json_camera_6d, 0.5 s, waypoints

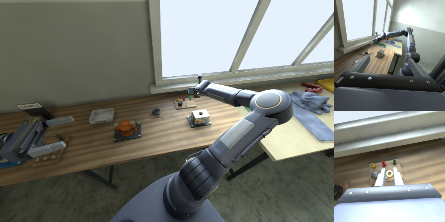R 194 -136 840, -6 -4 100, 100 -5 6, 21. L -340 67 370, 92 -23 32, 39 57 -72, 110. Base. Camera 676, 0 -69 -72
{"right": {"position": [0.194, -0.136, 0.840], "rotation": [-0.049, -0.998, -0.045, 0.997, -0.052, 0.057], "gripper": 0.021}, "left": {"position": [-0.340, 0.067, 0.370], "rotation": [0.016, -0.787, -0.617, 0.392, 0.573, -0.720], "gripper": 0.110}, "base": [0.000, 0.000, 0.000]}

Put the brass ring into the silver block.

{"right": {"position": [0.232, -0.064, 0.767], "rotation": [-0.050, -0.998, -0.044, 0.997, -0.052, 0.057], "gripper": 0.000}, "left": {"position": [-0.341, 0.067, 0.370], "rotation": [0.016, -0.786, -0.617, 0.393, 0.573, -0.719], "gripper": 0.110}, "base": [0.000, 0.000, 0.000]}
